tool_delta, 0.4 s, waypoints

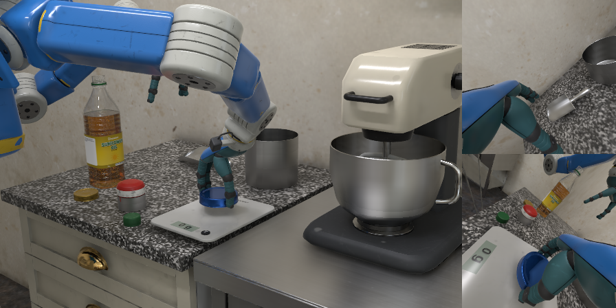R -39 413 1144, 0 100 0, -57 0 82, 78, tips 16 1 124, 21 94 125, 4 95 125. L -168 258 1479, 0 100 0, -64 0 -77, 96, tips 15 12 123, 21 -106 124, 4 -106 125. Camera 466, -1 27 96, 100 2 0

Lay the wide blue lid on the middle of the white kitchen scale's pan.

R500497511501500499485t501515500i500490501m500496500 L500500500500500500500
